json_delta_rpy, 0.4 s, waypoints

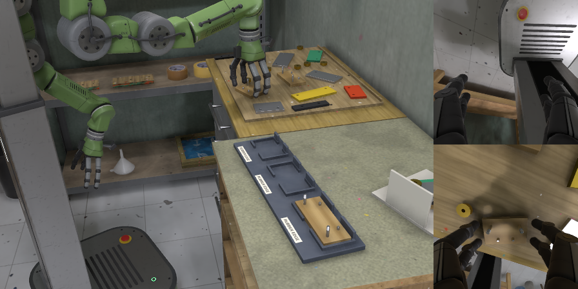R 524 -189 899, 0 0 -100, 1 -100 0, 89, tips 18 -53 146, 18 52 146, -18 53 147, -18 -53 146. L 59 189 552, -42 0 -91, 0 -100 0, 126, tips 18 74 147, 18 -74 147, -18 -74 147, -18 74 147. Base. Camera -245 -1261 1465, 44 74 -50, 84 -54 -5

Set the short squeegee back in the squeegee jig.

{"right": {"position": {"x": 0.1, "y": 0.1, "z": -4.7}, "rotation": {"roll": 0.0, "pitch": -0.1, "yaw": 0.0}, "grip": 0.61, "thumb": {"thumb_x": 0.0, "thumb_y": 9.5, "thumb_z": 0.0}, "index": {"index_x": 0.0, "index_y": -9.0, "index_z": 0.0}, "middle": {"middle_x": 0.0, "middle_y": -8.5, "middle_z": 0.0}, "ring": {"ring_x": 0.0, "ring_y": 9.5, "ring_z": 0.0}}, "left": {"position": {"x": -0.1, "y": 0.0, "z": 0.0}}, "base": {"forward": -0.1, "left": -0.1, "turn_left": 0.0}}
